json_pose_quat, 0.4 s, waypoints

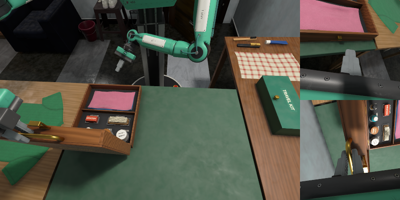R 750 -329 413, -1 -1 -100, -99 14 1, 10. L 222 -215 92, 60 -56 -58, -47 -83 30, 0. Base. Camera 908 -4 767, -56 -3 -83, 3 100 -6
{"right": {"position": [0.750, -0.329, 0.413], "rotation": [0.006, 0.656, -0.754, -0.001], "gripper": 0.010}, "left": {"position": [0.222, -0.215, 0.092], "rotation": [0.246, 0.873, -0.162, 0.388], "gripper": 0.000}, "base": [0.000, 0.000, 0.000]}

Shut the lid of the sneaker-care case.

{"right": {"position": [0.653, -0.317, 0.431], "rotation": [0.035, 0.652, -0.757, -0.033], "gripper": 0.007}, "left": {"position": [0.221, -0.215, 0.092], "rotation": [0.246, 0.873, -0.162, 0.389]}}
